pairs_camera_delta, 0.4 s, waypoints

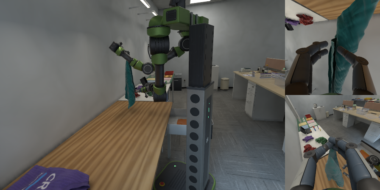R -143 -410 1591, 68 7 73, 72 14 -68, 0, tips 0 -5 145, 12 -2 146, -12 4 147. L -51 -40 1660, -60 11 79, -76 22 -60, 22, tips 0 20 145, 12 -20 146, -12 -18 146. Base. Camera 1411, -6 -96 -27

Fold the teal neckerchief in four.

R: position x=+0 y=+0 z=+0 thumb thumb_x=+0 thumb_y=+23 thumb_z=-14 index index_x=+0 index_y=-16 index_z=-10 middle middle_x=+0 middle_y=-21 middle_z=-11 | L: position x=-7 y=+1 z=+10 rotation rx=+0.0 ry=-0.1 rz=+0.0 grip=+1 thumb thumb_x=+0 thumb_y=+0 thumb_z=+0 index index_x=+0 index_y=+1 index_z=+0 middle middle_x=+0 middle_y=+0 middle_z=+0 | base forward=+0 left=+0 turn_left=+0.0
